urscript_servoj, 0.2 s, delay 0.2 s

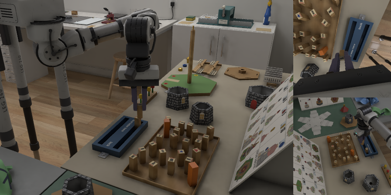R joints -55 100 77 123 75 95 -7, 629 -55 110, 2 0 -100, -89 -46 -1, 15. Torso joints 518. Camera 987 -705 495, -41 80 -43, 89 46 0
servoj([-0.9593, 1.7470, 1.3366, 2.1449, 1.3090, 1.6618, -0.1308])
rq_move(221)
set_torso([0.518])

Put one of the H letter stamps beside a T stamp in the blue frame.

servoj([-1.0036, 1.6619, 1.3717, 2.2465, 1.3807, 1.6649, 0.2720])
rq_move(255)
